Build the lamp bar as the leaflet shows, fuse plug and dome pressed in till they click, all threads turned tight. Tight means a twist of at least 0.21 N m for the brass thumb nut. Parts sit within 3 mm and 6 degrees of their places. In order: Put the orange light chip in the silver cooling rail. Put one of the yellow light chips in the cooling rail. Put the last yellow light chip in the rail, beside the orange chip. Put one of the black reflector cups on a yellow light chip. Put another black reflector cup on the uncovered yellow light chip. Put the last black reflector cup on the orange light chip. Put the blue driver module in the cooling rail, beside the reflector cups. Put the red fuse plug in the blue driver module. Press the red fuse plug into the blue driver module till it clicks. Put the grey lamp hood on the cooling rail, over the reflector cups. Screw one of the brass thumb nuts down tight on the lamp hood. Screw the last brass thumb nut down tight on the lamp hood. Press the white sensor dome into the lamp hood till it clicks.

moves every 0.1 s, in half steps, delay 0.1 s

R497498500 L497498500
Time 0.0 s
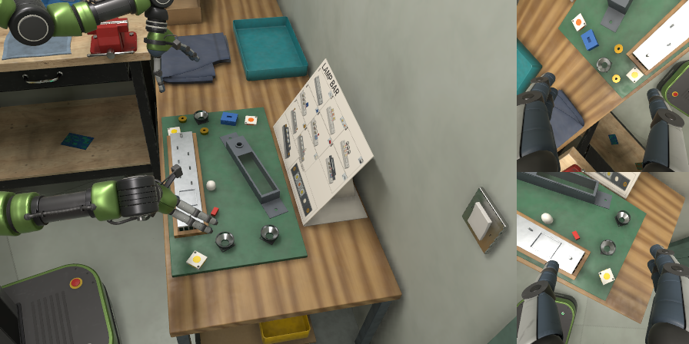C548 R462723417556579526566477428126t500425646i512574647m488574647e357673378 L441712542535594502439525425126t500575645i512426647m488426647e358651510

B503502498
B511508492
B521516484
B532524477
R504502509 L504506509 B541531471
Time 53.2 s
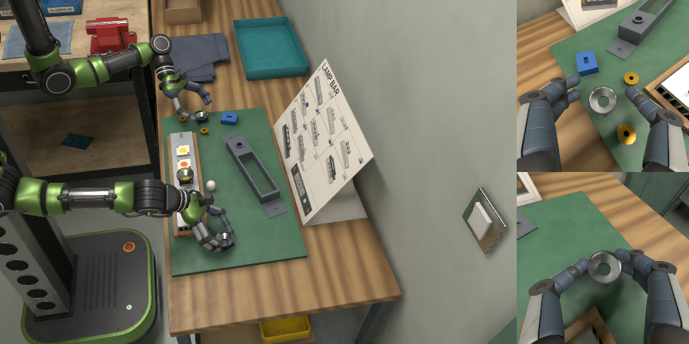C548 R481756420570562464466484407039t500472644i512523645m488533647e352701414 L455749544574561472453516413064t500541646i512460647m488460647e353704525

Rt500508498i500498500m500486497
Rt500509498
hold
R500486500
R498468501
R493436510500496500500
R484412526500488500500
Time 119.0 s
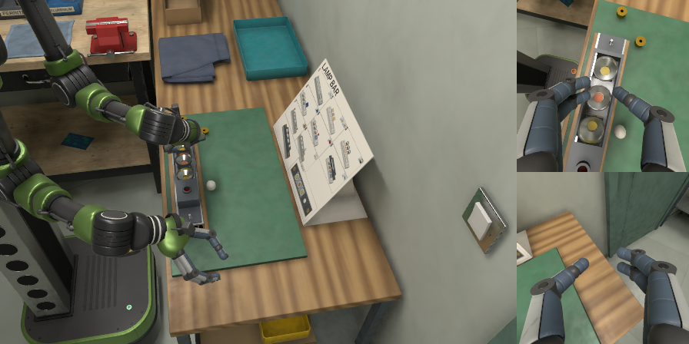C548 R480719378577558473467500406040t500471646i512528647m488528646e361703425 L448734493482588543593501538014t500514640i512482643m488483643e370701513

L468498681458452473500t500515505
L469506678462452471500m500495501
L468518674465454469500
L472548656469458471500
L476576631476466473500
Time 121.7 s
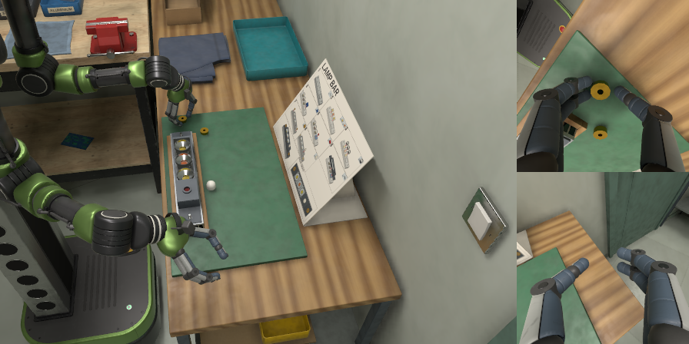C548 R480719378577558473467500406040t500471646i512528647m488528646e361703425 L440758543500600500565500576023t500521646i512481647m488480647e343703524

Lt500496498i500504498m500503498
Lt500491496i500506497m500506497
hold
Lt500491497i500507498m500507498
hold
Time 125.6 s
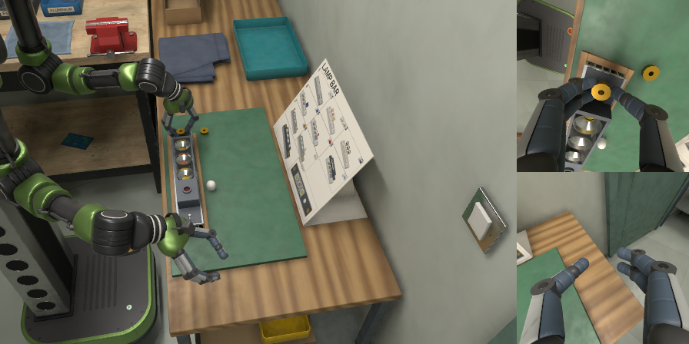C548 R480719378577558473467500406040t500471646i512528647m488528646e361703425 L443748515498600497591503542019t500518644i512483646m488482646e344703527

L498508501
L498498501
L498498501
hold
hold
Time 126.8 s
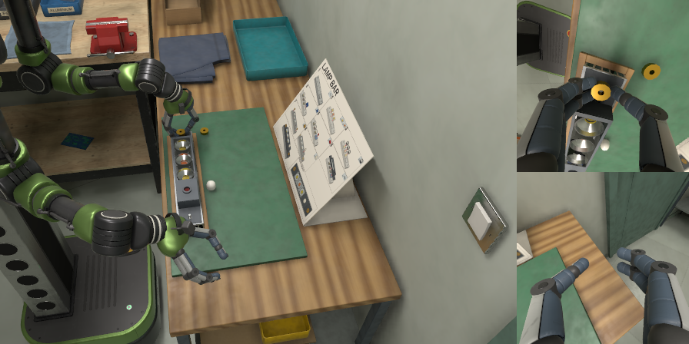C548 R480719378577558473467500406040t500471646i512528647m488528646e361703425 L443748515498600498595503531019t500518644i512482646m488482646e343703527

L500500500499542498500
L498500501
hold
hold
hold
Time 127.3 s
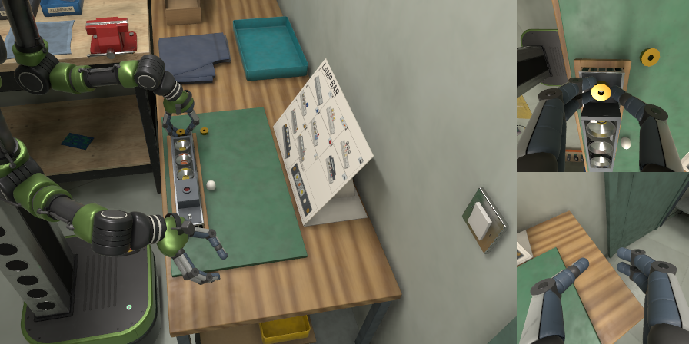C548 R480719378577557473467500406040t500471646i512528647m488528646e361703425 L443748514498600498600502509019t500518644i512482646m488482646e342703527

L497500500503500498500t500494499i500506499m500507498
L494500502505500496500t500498499i500502499m500502499
L479500515t500501500i500499500m500499500
L466500525502500496500t500502500i500498500m500498500
L471500511
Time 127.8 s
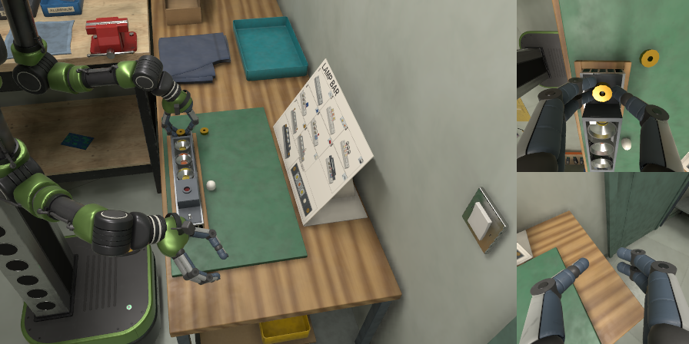C548 R480719378577558473467500406040t500471646i512528647m488528646e361703425 L441748516499600500600501510024t500522645i512482646m488481646e339703527

L484500485t500498499
L493500460
L498500450t500494498
L517500458t500491498
L538500480t500488497
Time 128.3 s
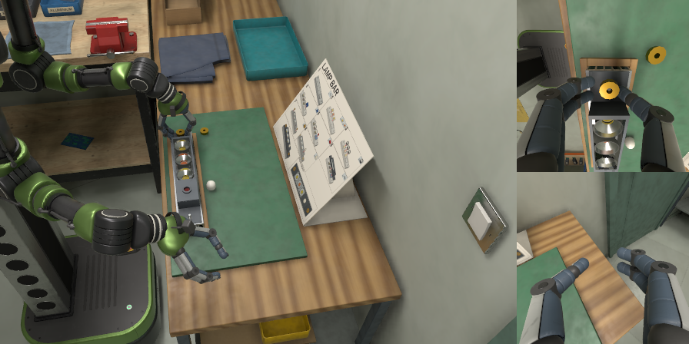C548 R480719378577558473467500406040t500471646i512528647m488528646e361703425 L441748511500600500600500510028t500526645i512481646m488480646e339703528

L540498511t500490497
L530498535t500497499i500499500m500499500
L511498549t500502501
L496500552t500503502i500508498
L469500540i500509498
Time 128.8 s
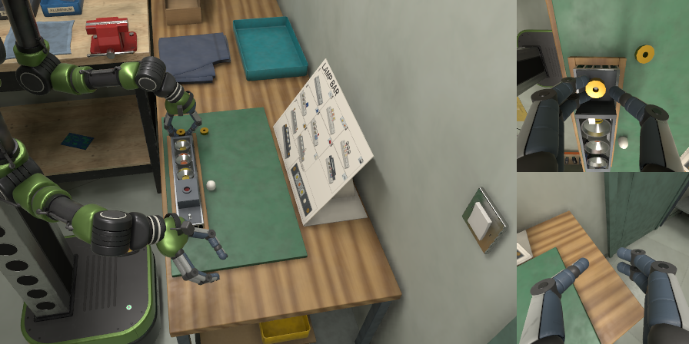C548 R479719378577557473467500406040t500471646i512528647m488528646e361703425 L445748516500600500600500510027t500519644i512477647m488473647e343703526

L452500520m500506499
L459500491t500501500i500501500m500507499
L478500466t500501500i500499500m500503499
L492500451t500501500m500501500
L500500446m500499500
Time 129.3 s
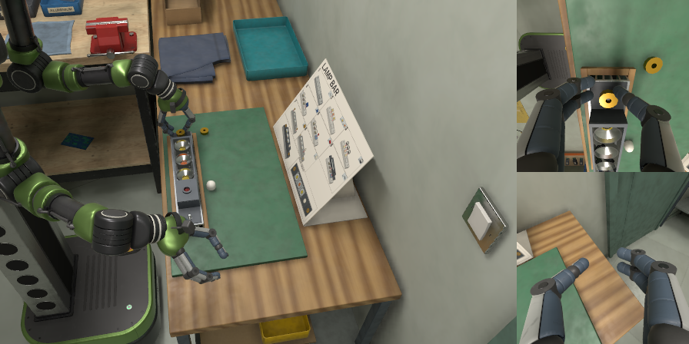C548 R480719378577557473467500406040t500471646i512528647m488528646e361703425 L440748515501600500600499510030t500527646i512480646m488480646e337702528

L518500457t500494498
L538500480t500491498
L540498511t500491498
L529498536t500498500i500499500
L511498549t500501501i500504500
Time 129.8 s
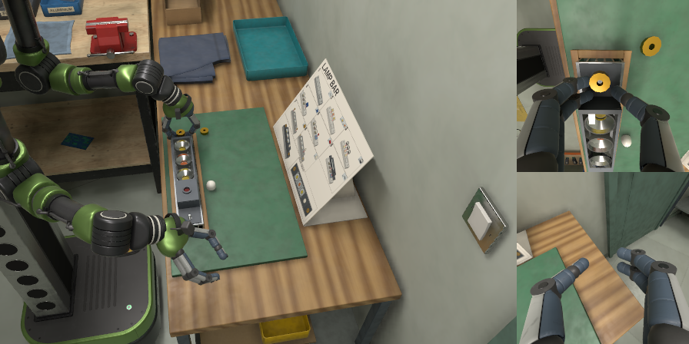C548 R479719377577557473467500406040t500471646i512528647m488528646e361703425 L445748512500600500600500510027t500519644i512472647m488479646e343703527

L495500551i500508499
L471500538i500508499
L451500518t500501500i500504499m500507499
L459500491i500500499m500508499
L476500468i500499500m500503500
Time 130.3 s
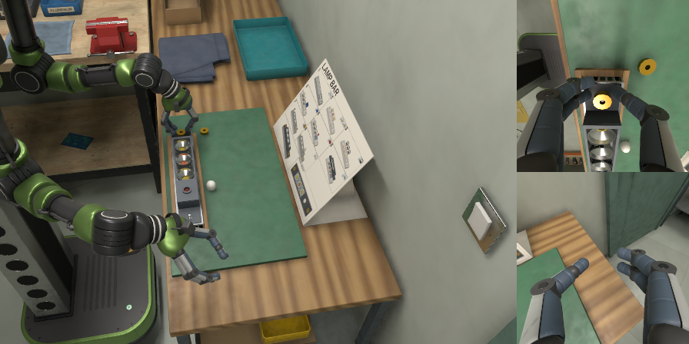C548 R480719378577558473467500406040t500471646i512528647m488528646e361703425 L440749518500600500600500510025t500522645i512480646m488479647e337702527

L493498453
L500500446m500499500
L518500457
L538500480t500492498
L540498511t500492498
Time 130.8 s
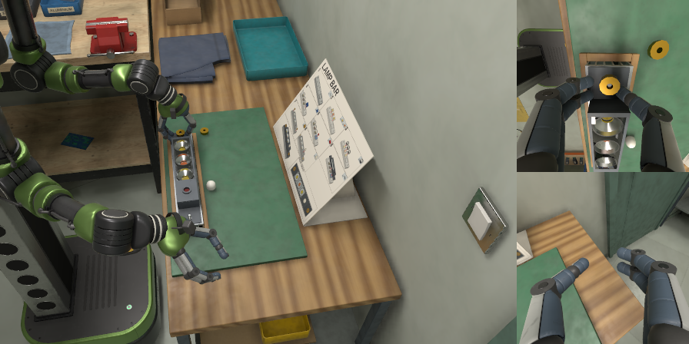C548 R480719378577558473467500406040t500471646i512528647m488528646e361703425 L442749510500600500600500510027t500523646i512479646m488479647e341703528

L530498535t500498499
L511500549t500501500
L496500552t500502501i500508499
L469500540i500509498
L451500518i500504499m500507499
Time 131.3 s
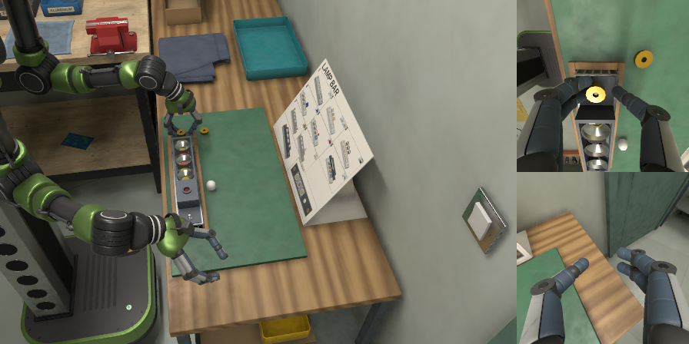C548 R479719378577558473467500406040t500471646i512528647m488528646e361703425 L444749517500600500600500510029t500522645i512479647m488473648e342703526

L459500491i500500499m500507499
L478500466i500498500m500503499
L493498453m500500499
L500500446m500499500
L518500460t500494498
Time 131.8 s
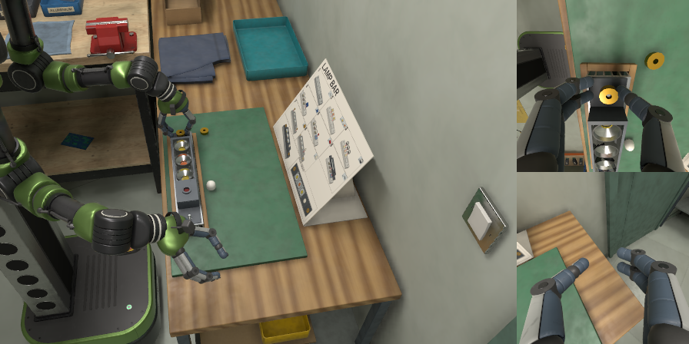C548 R480719378577558473467500406040t500471646i512528647m488528646e361703425 L440749513501600500600499510033t500529647i512479646m488479646e338702528

L538500480t500492498
L541498512t500492498
L530498535t500498500
L511498549t500501500
L493500552t500502501i500508499
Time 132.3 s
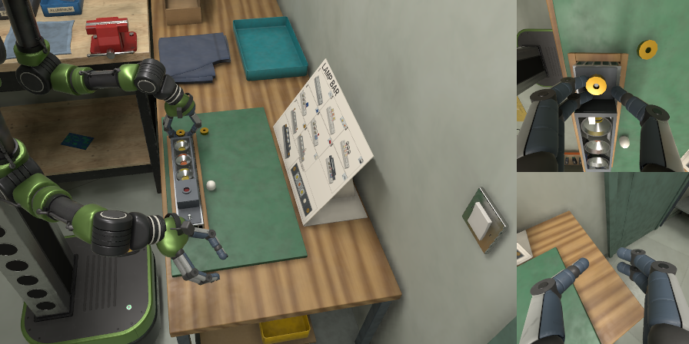C548 R479719378577557473467500406040t500471646i512528647m488528646e361703425 L445749514500600500600500510029t500521645i512473647m488477647e344703526

L468500538i500509499
L450500519i500504500m500507499
L459500491i500501500m500508499
L479498468i500499500m500503500
L495498452m500500499
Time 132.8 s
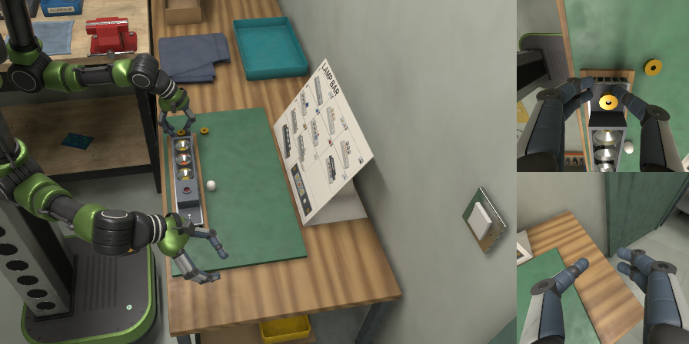C548 R480719378577557473467500406040t500471646i512528647m488528646e361703425 L440749517501600500600499510028t500525646i512480647m488480647e337702527

L500500446t500498499i500499500m500499500
L517500458t500494498
L538500480t500492498
L541498512t500493498
L530498535t500498500
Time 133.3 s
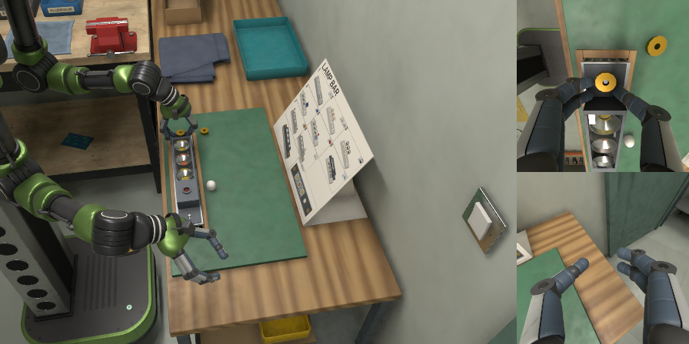C548 R479719378577557473467500406040t500471646i512528647m488528646e361703425 L444749510500600500600500510027t500521645i512475647m488479647e343703527

L509498550t500501500
L496500550t500502501i500508498
L488500524i500509498
L484500495i500504499
L486500481i500501500m500508498
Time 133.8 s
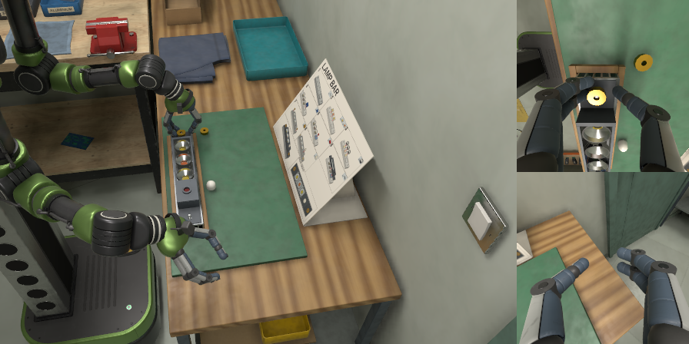C548 R479719378577557473467500406040t500471646i512528647m488528646e361703425 L444749516500600500600500510028t500523646i512480646m488475648e341703527

Li500499500m500507498
Lm500503499
hold
L497498500
Lm500499500
L487498507
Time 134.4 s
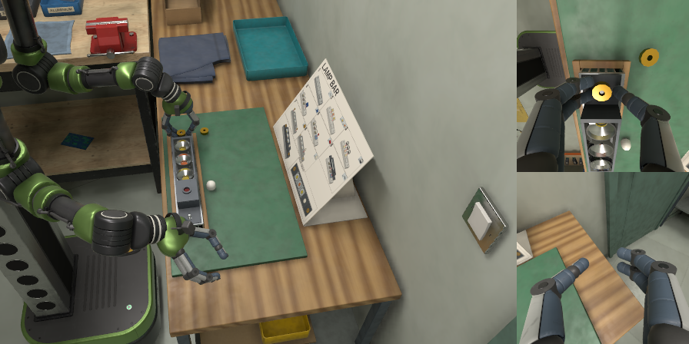C548 R480719378577558473467500406040t500471646i512528647m488528646e361703425 L443749514500600500600500510027t500523646i512479646m488479646e341703527

L471498518
L467498516
L479500495
L492500471t500496499
L495502452t500494498
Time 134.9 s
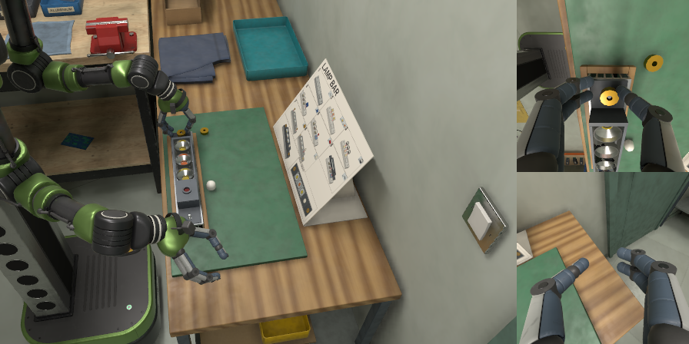C548 R480719378577557473467500406040t500471646i512528647m488528646e361703425 L440748515501600500600499510032t500528647i512479646m488479646e337702528

L508500453t500493498
L529500469t500490497
L542498497t500490498
L538498525t500496499
L519500543t500501501
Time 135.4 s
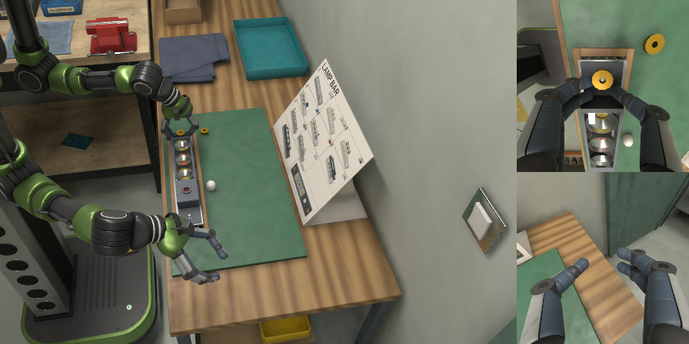C548 R479719378577558473467500406040t500471646i512528647m488528646e361703425 L445749510500600500600500510026t500519644i512473647m488479646e343703527

L502500553t500503501
L482500547t500503501i500510498
L458500531i500509499
L454500504i500503500m500506500
L468500476i500499500
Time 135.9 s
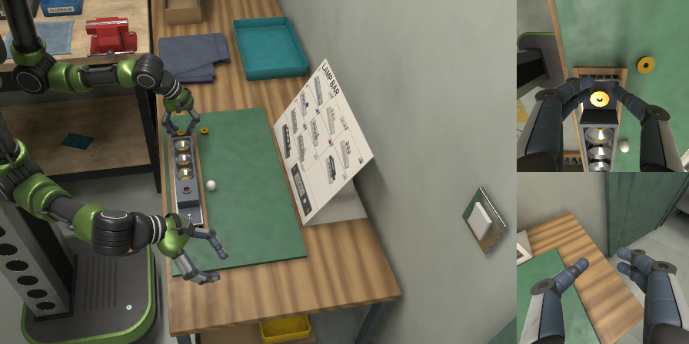C548 R480719378577558473467500406040t500471646i512528647m488528646e361703425 L441749518500600500600500510026t500522645i512480646m488477647e338703527

L487498458i500498500
L494500448
L506500451t500495499m500500499
L529500469t500492498
L542498497t500492498m500499500
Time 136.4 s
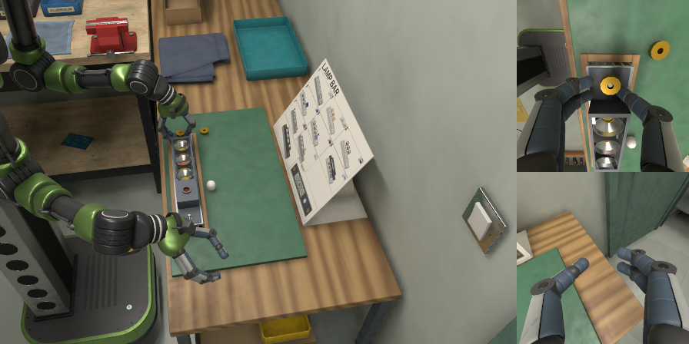C548 R480719378577558473467500406040t500471646i512528647m488528646e361703425 L441749510500600500600500510028t500524646i512479646m488479646e340703528

L538498525t500497499
L520500545t500501500
L502500553i500506499
L482500547i500510499
L457500529i500509498m500503499
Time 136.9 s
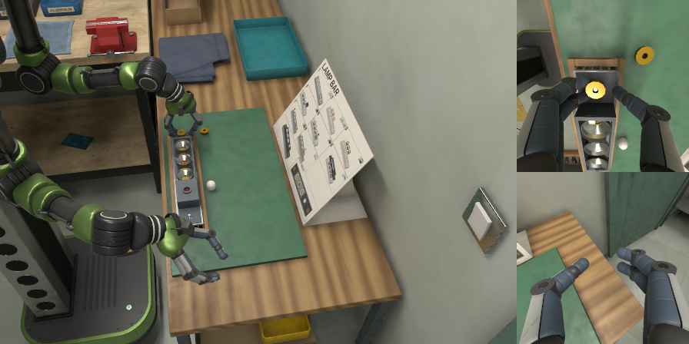C548 R479719378577558473467500406040t500471646i512528647m488528646e361703425 L445749516500600499600500510030t500522645i512477647m488473648e342703526

L452500505i500503500m500507499
L466500477i500499500m500505499
L488498459m500502500
L496500446t500497500m500499500
L508500450t500494499m500499500
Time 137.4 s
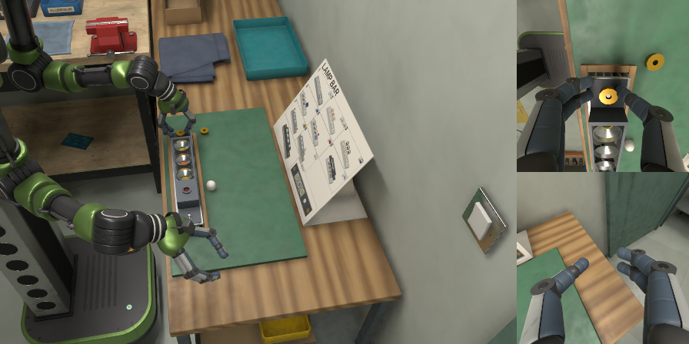C548 R480719378577557473467500406040t500471646i512528647m488528646e361703425 L440749513501600500600499510032t500528646i512479647m488479647e338702528

L529500469t500492499
L542498497t500492499
L536498526t500497500
L519500543t500501500
L502500553i500506499
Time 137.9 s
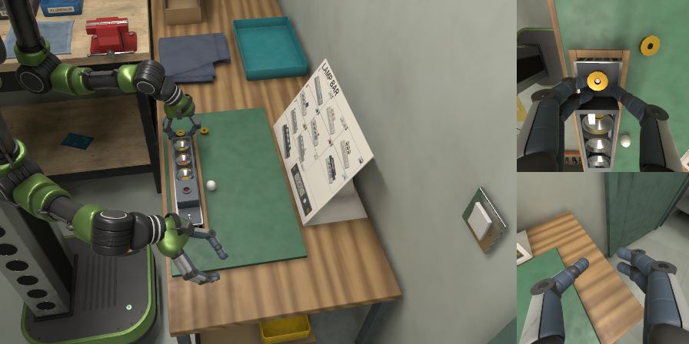C548 R479719378577557473467500406040t500471646i512528647m488528646e361703425 L445749512500600500600500510029t500521645i512471648m488478647e344703527

L481500546i500510498
L458500531i500509498m500504499
L452500505i500503500m500507499
L469500478i500499500
L487498458m500501500
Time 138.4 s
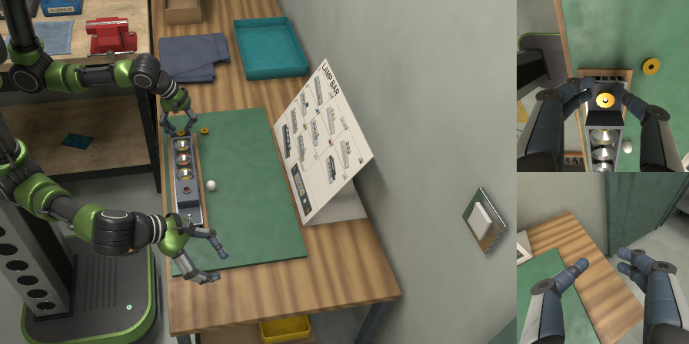C548 R480719378577557473467500406040t500471646i512528647m488528646e361703425 L440749517501600500600499510029t500525646i512480646m488479647e337702527

L496500446i500499500
L506500451t500495499
L529500469t500492498
L542498497t500492498
L538498525t500497499
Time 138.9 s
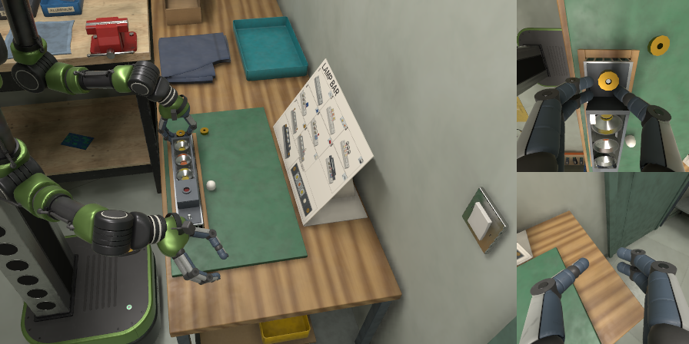C548 R479719378577557473467500406040t500471646i512528647m488528646e361703425 L443749509500600500600500510026t500522645i512479646m488479647e342703527

L520498545t500501500
L502500553t500502501
L482500547i500510499
L457500529i500509498
L452500505i500503500m500507499
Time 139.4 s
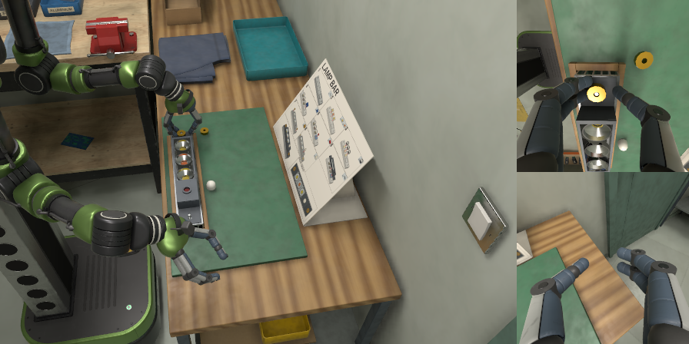C548 R480719378577558473467500406040t500471646i512528647m488528646e361703425 L443749517500600500600500510029t500523646i512479647m488475647e341703526

L466500477i500499500m500505499
L488498459m500501500
L496500446
L508500450t500494498
L529500469t500492498
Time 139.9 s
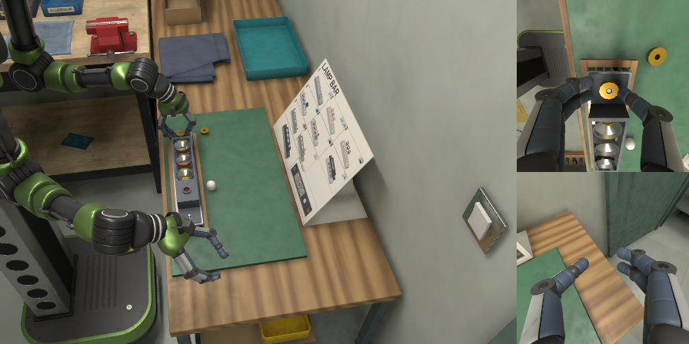C548 R480719378577558473467500406040t500471646i512528647m488528646e361703425 L440749511501600500600499510032t500528647i512479647m488479647e339703528

L540498498t500491498
L536498526t500497500
L519500543t500501500
L503500552i500506499
L493498537i500510498
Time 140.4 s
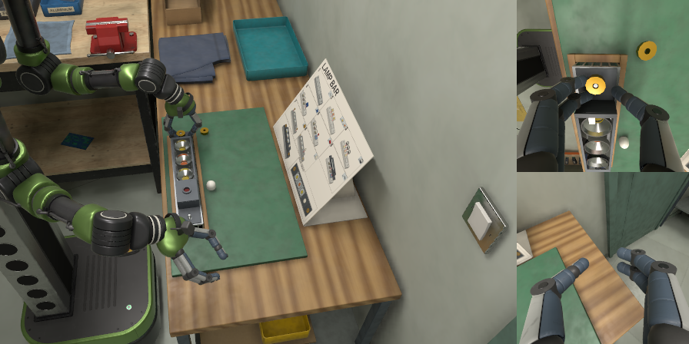C548 R479719378577557473467500406040t500471646i512528647m488528646e361703425 L445749514500600499600500510031t500522645i512472648m488476648e343703526

L484498509i500510498m500503499
L483498487i500505499m500506498
L487500482i500500501m500507498
Li500498500
Lm500501500
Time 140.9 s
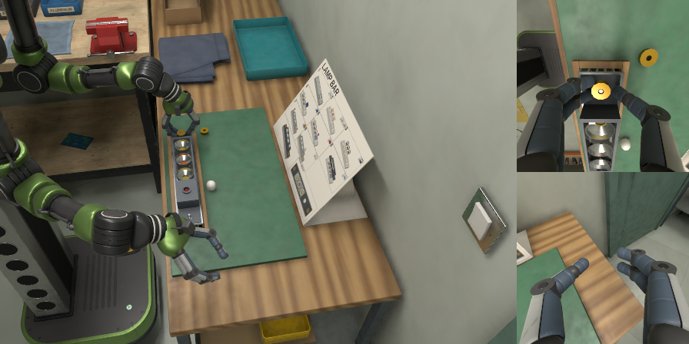C548 R480719378577557473467500406040t500471646i512528647m488528646e361703425 L443749514500600500600500510026t500522645i512480647m488480646e341703527

Li500499500m500499501
hold
L497498500500496500500m500499500
L497498500500476500500
L498500501500454500500
L498500501500434500500
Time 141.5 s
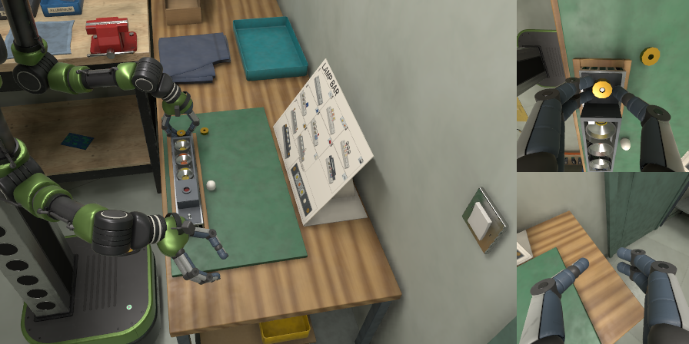C548 R480719378577557473467500406040t500471646i512528647m488528646e361703425 L443749514500600500599500516027t500522645i512478647m488479647e342703527

L498500501500430500500
L498500501500446500500
hold
hold
hold
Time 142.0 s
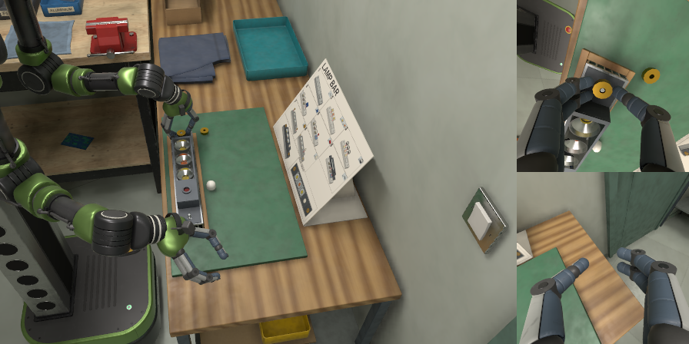C548 R480719378577558473467500406040t500471646i512528647m488528646e361703425 L443749514500600500587500550027t500522645i512478647m488478646e345703527

hold
hold
Lt500496500i500505500m500505500
hold
Lt500496500i500505500m500505500
Lt500501500i500501500m500502500
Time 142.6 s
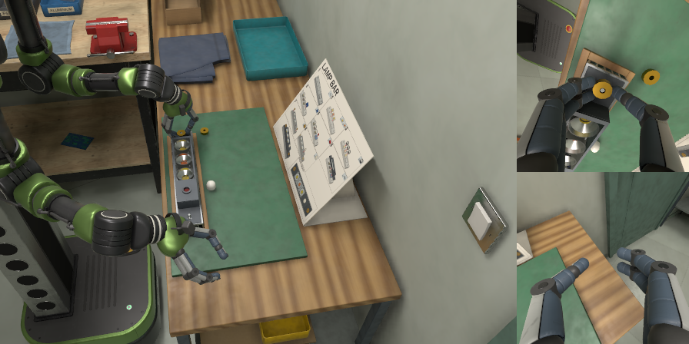C548 R480719378577558473467500406040t500471646i512528647m488528646e361703425 L443749514500600500586500550021t500520645i512481647m488483647e345703527

Lt500488495i500511496m500509497
Lt500475488i500521491m500518492
Lt500466480i500528486m500525487
Lt500472486i500522490m500519491
Lt500475488i500521491m500517493
hold
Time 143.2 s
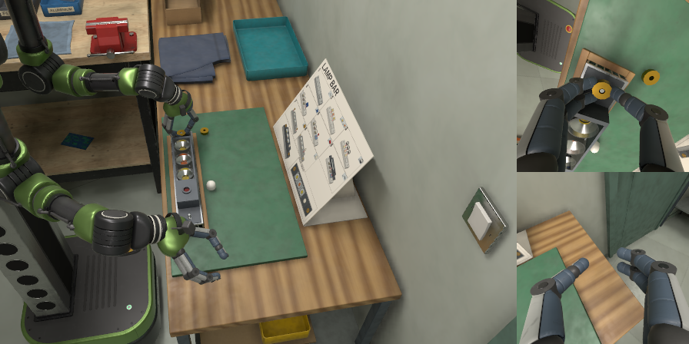C548 R480719378577558473467500406040t500471646i512528647m488528646e361703425 L443749514500600500586500550015t500517644i512484646m488486645e345703527

Lt500476489i500520492m500516493
Lt500473486i500522490m500519491
Lt500470484i500525488m500521490
Lt500469482i500526487m500522489
L497496500502502499500
L497496500502516499500t500469483
L497496500500532500500
L497496500500544500500
L497496500500550500500
L497496500500552497500
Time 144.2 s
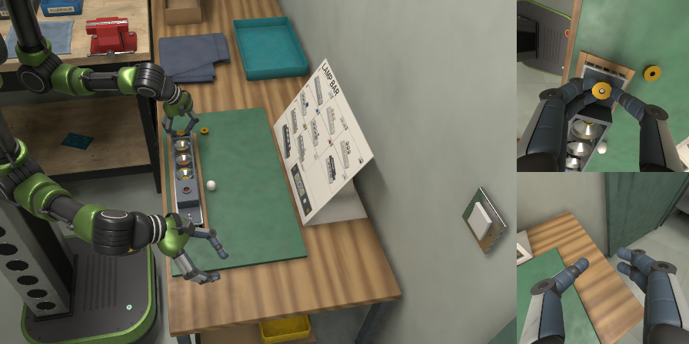C548 R480719378577558473467500406040t500471646i512528647m488528646e361703425 L443749514499600500593501536015t500517644i512484646m488486645e343703527

L498496501499550498500
L498496501499536498500
hold
hold
hold
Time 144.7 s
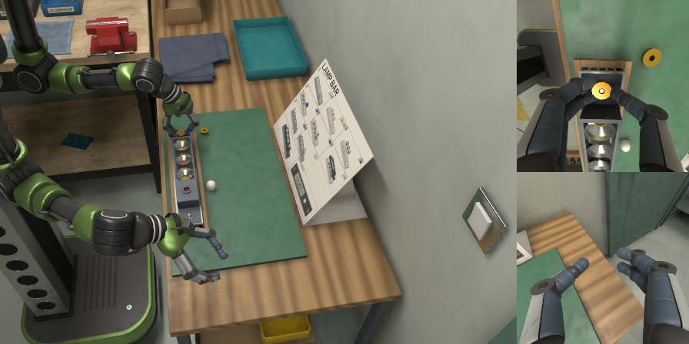C548 R480719378577558473467500406040t500471646i512528647m488528646e361703425 L443749514499600500599501510015t500517644i512484646m488486645e341703527

L500496500502502499500
hold
hold
Lt500484493i500514494m500512495
L497494500t500501500i500501500m500501500
L497492500t500501500i500499500m500499500
